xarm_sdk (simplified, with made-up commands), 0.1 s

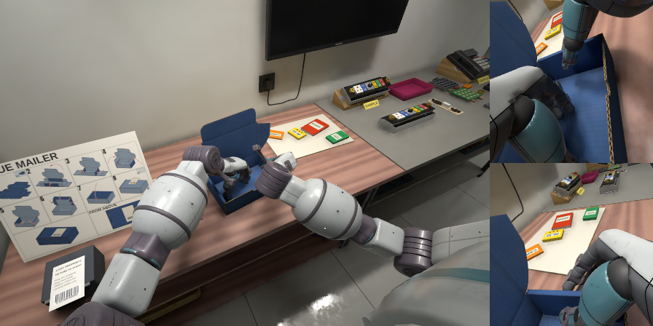R 728 -3 62, 72 7 -69, 7 -100 -3, 22, tips 18 30 153, 30 71 154, 5 73 155. L 711 146 22, 0 -1 -100, -53 85 0, 75, tips 21 -10 153, 30 -105 154, 6 -105 154. Base. Camera 165 333 697, 67 -27 -69, -41 -91 -4
right.set_servo_cartesian([727.8, -2.8, 61.5, -177.6, -46.1, 2.5])
right.set_gripper_position(159)
right.move_thumb(18.4, 29.6, 152.7)
right.move_index(30.1, 71.2, 154.1)
right.move_middle(5.1, 73.3, 155.3)
left.set_servo_cartesian([710.9, 146.2, 22.3, -179.8, -0.3, -148.1])
left.set_gripper_position(534)
left.move_thumb(21.4, -9.7, 152.8)
left.move_index(30.3, -104.6, 154.2)
left.move_middle(6.2, -105.1, 153.7)
base.move(0.0, 0.0, 0.0)

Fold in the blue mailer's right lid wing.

right.set_servo_cartesian([728.3, -11.7, 87.2, -180.8, -43.9, 17.2])
right.set_gripper_position(315)
right.move_thumb(20.9, 20.1, 152.7)
right.move_index(30.1, 87.9, 154.2)
right.move_middle(5.5, 87.9, 154.3)
left.set_servo_cartesian([710.2, 147.1, 11.4, -180.3, -0.4, -148.1])
left.set_gripper_position(538)
left.move_thumb(21.3, -9.9, 152.9)
left.move_index(29.3, -105.7, 155.2)
left.move_middle(5.6, -106.0, 154.4)
base.move(-0.1, 0.1, 0.0)
